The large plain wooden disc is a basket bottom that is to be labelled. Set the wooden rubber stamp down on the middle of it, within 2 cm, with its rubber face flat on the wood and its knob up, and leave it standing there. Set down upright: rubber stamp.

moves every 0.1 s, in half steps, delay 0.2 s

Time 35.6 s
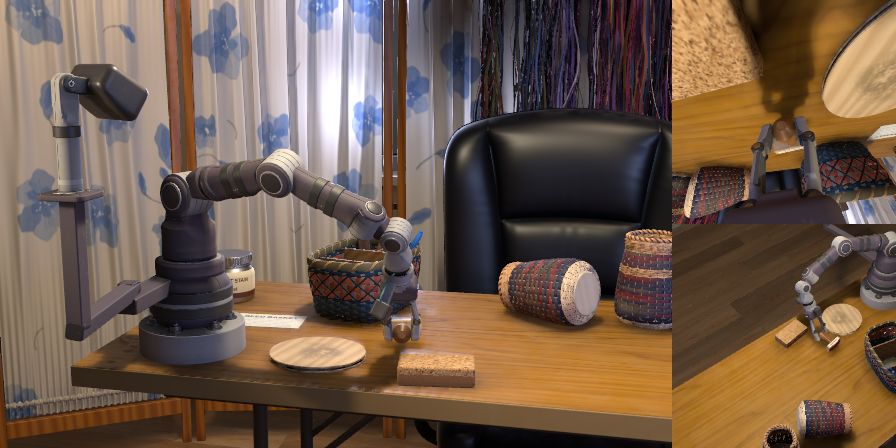C510 R525600594508590543401504510029e480539583

R460434501422478488500
R451446502422476488500
R442460503422476488500
R435470503422476488500
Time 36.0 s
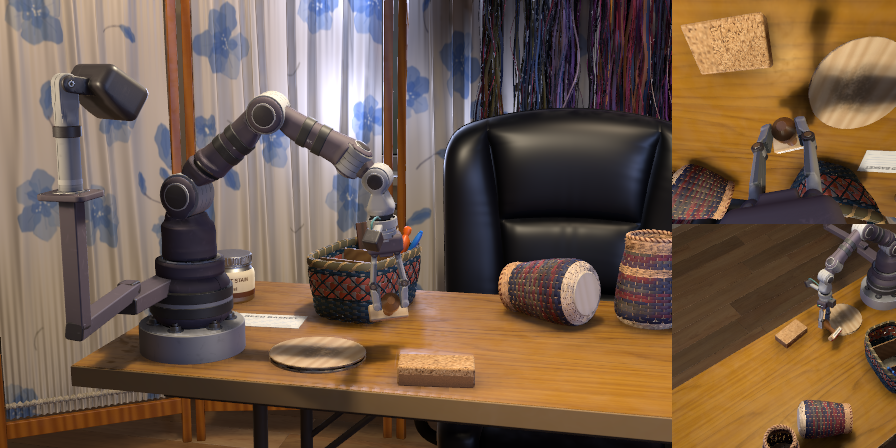C510 R519588594511599502401511494029e475518598

R431482504421476490500
R427492504421478490500
R422504505421476490500
R422514507424476489500
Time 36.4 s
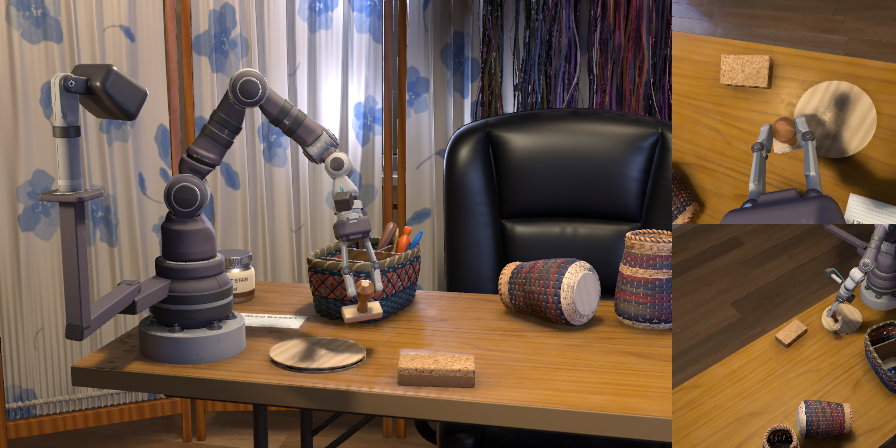C510 R509584595520590461404511476029e466509611

R428524507432478489500
R439532506448482491500
R458532505468488495500
R476528502
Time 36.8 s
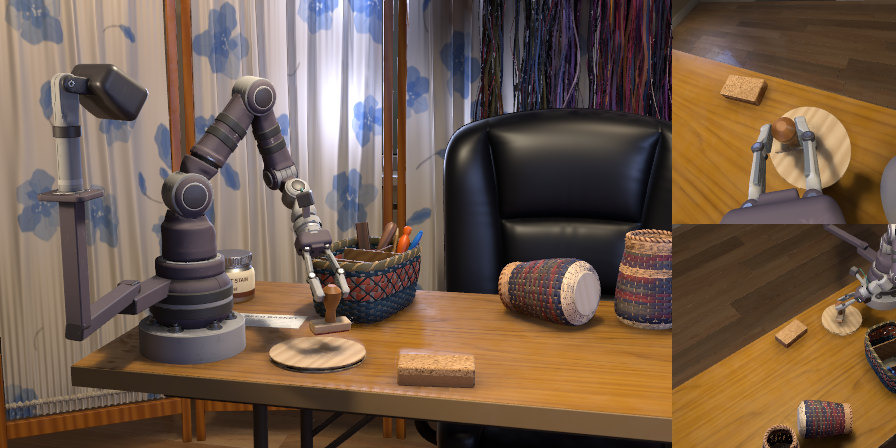C510 R496586596531565431408503461029e467512624

R489518501
R496510501
hold
hold
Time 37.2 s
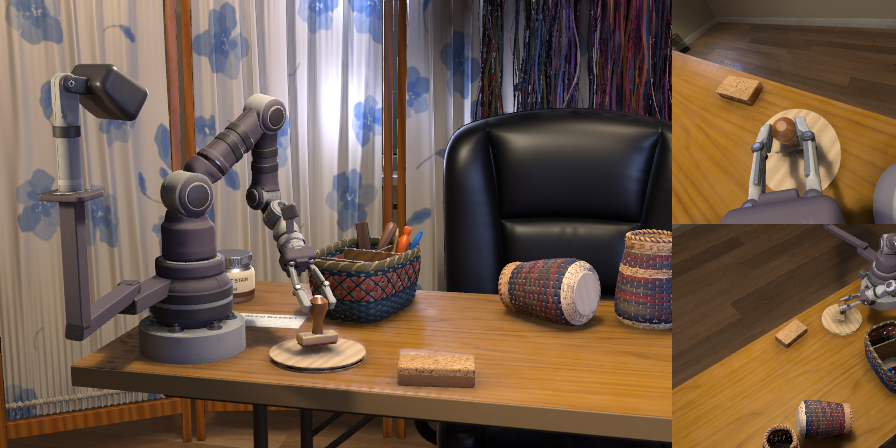C510 R492590597535557426410500457029e471520632

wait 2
R500504500
R500508500
R500512500
R500512500
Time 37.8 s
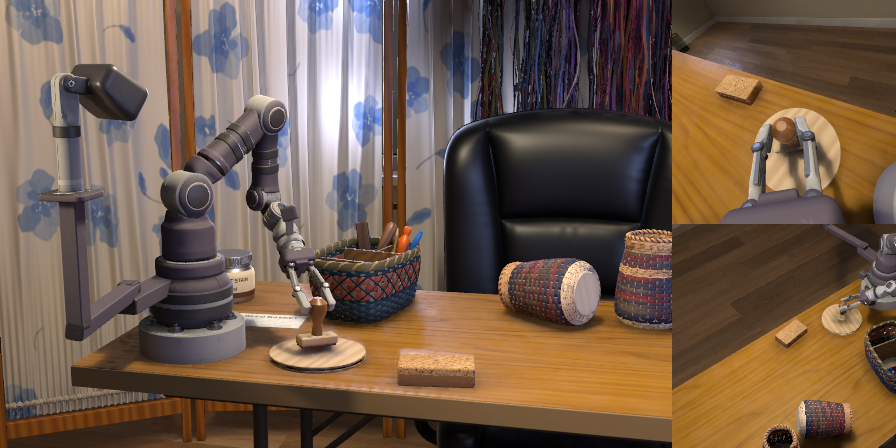C510 R492591597535558426410500457029e471521633

R500512500
R500512500
R500510500
R500500500
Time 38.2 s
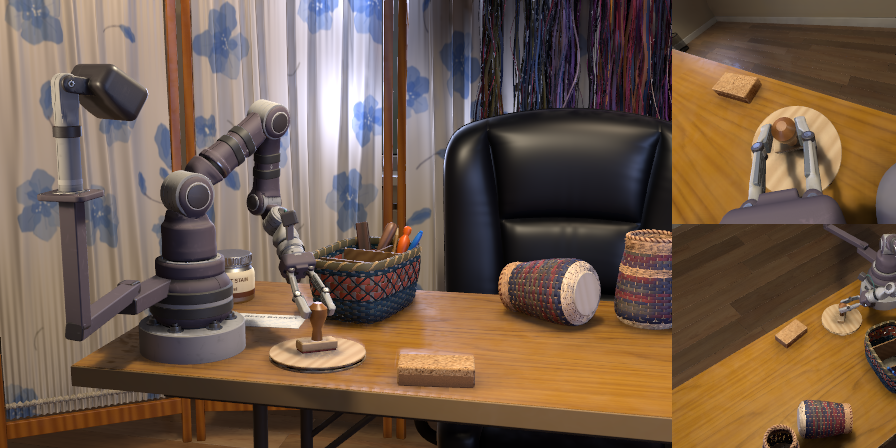C510 R492593597535557426410500457029e472523633

R502498501
hold
hold
hold
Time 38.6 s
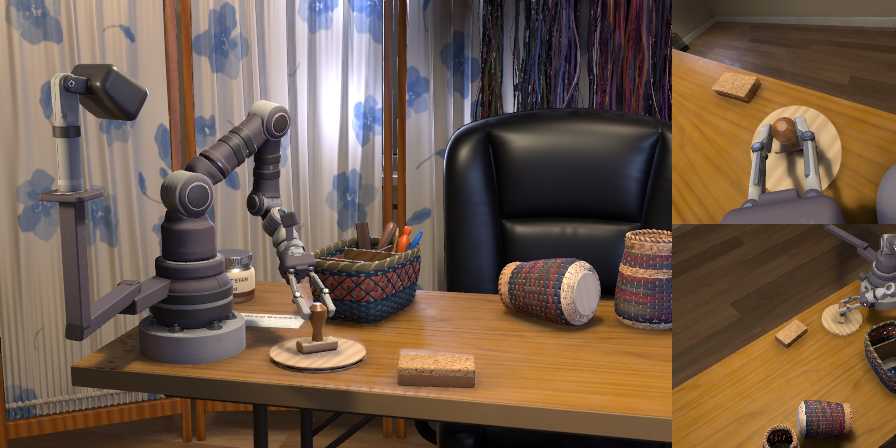C510 R492593597535558426410500457029e472523634

hold
R500500500500500500539
hold
hold
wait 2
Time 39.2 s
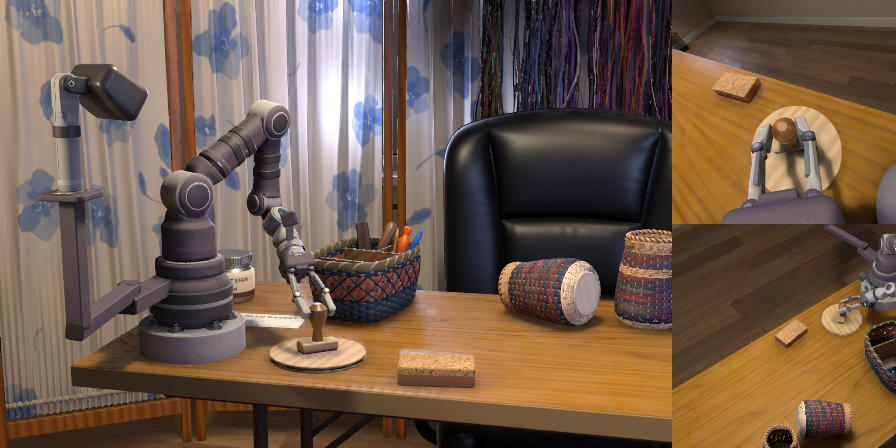C510 R492593597535558426410500457032e472523634

hold
hold
hold
R499498502
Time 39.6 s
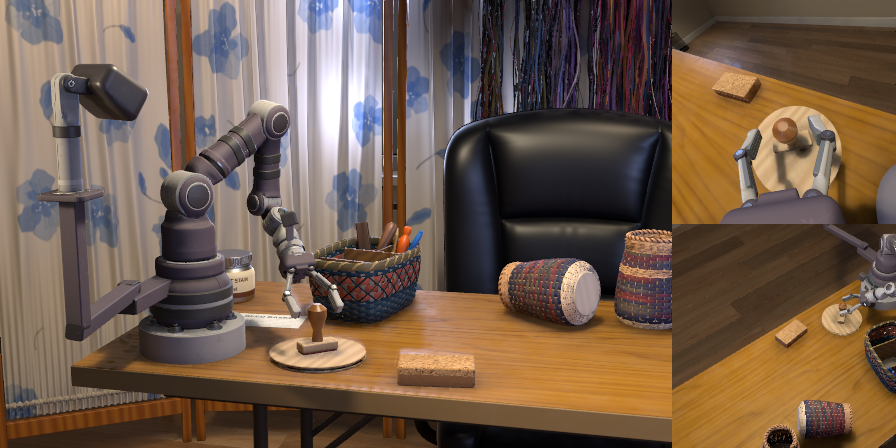C510 R492593597535558426410500457065e472523634

R497488508
R493474514
R490450524
R485430533
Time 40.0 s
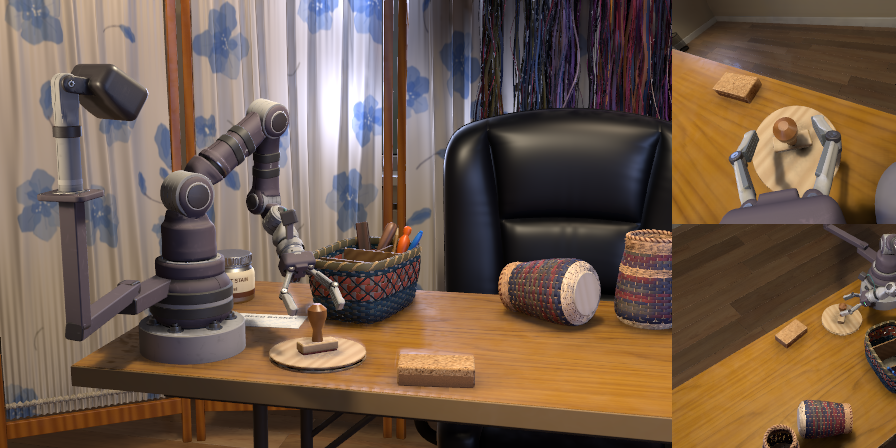C510 R492592597535558426410500457068e472522633

R483414537
R484410535
R486420527
R489438520
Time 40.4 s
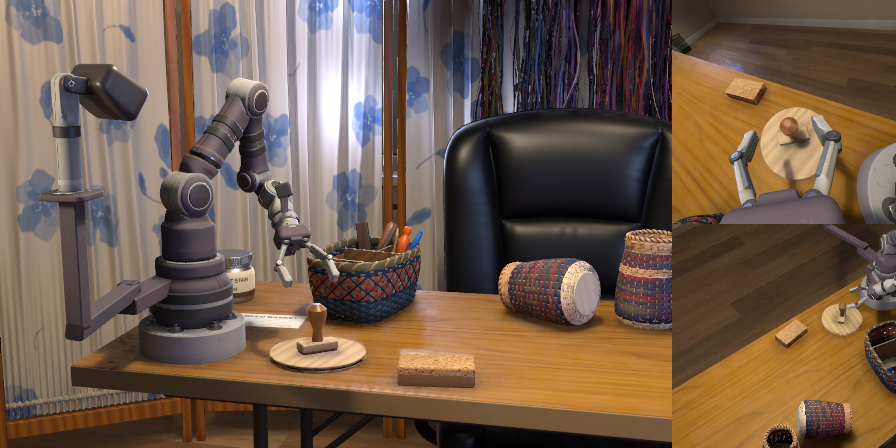C510 R489580603535558426410500457068e464514631

R492462510
hold
hold
hold
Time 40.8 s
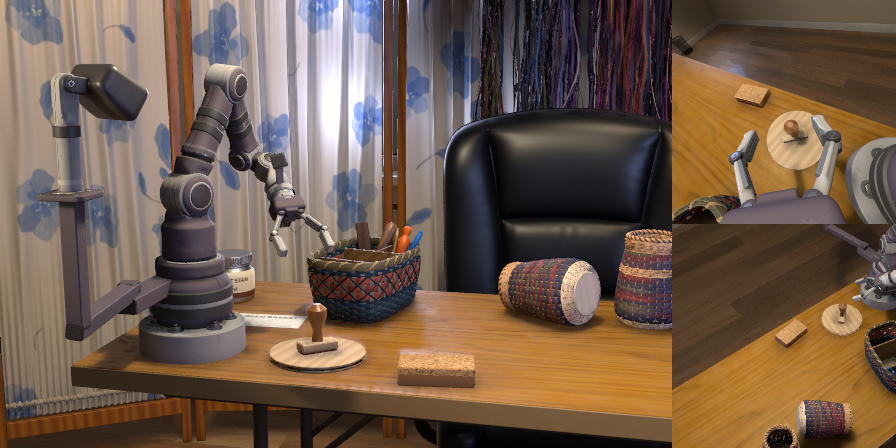C510 R488571606535558426410500457068e456508626

hold
hold
hold
hold
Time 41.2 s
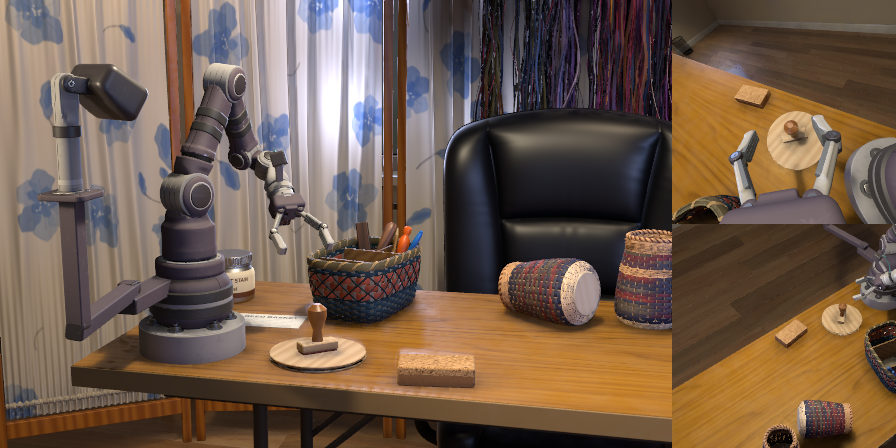C510 R488570606535558426410500457068e456507626

hold
hold
hold
hold
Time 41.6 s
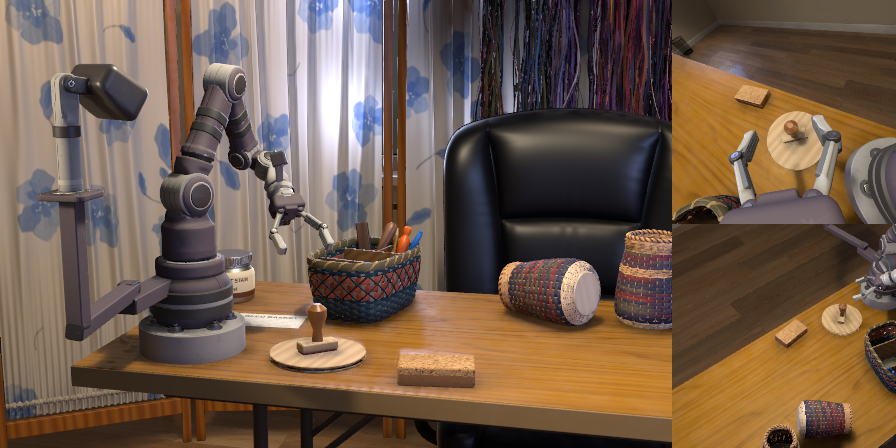C510 R488570606535558426410500457068e456507626

done
